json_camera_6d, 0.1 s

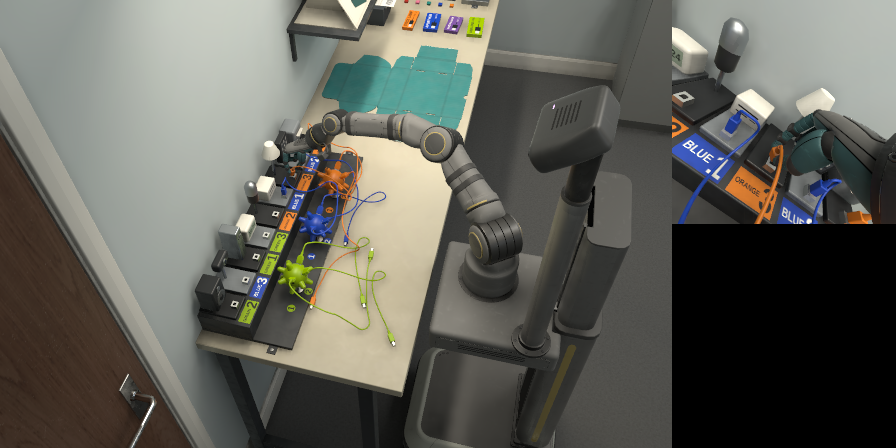R -123 -157 1925, -11 73 68, -95 -27 14, 0, tips 8 33 104, 20 48 106, 5 38 53. Base. Camera 1491, -7 -64 -77
{"arm": {"position": [-0.123, -0.157, 1.925], "rotation": [-0.287, 0.629, -0.722, -0.951, -0.275, 0.139], "gripper": 0.000, "thumb": [0.008, 0.033, 0.104], "index": [0.020, 0.048, 0.106], "middle": [0.005, 0.038, 0.053]}, "base": [0.000, 0.000, 0.000]}

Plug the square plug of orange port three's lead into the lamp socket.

{"arm": {"position": [-0.121, -0.158, 1.928], "rotation": [-0.333, 0.532, -0.779, -0.930, -0.324, 0.176], "gripper": 0.000, "thumb": [0.015, 0.048, 0.098], "index": [0.017, 0.033, 0.099], "middle": [0.005, 0.038, 0.053]}, "base": [0.000, 0.000, 0.000]}
